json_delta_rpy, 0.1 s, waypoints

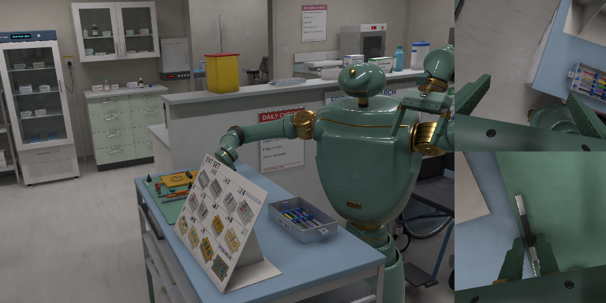R 465 -388 22, 0 0 -100, -51 -86 0, 20. L 477 262 389, 41 -17 -89, -38 -93 1, 110. Base. Camera 1574 504 679, -75 -60 -29, -61 79 -5

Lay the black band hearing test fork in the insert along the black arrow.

{"right": {"position": {"x": 0.2, "y": 0.2, "z": 1.2}, "grip": 0.00}, "base": {"forward": 0.1, "left": -0.4, "turn_left": 0.1}}
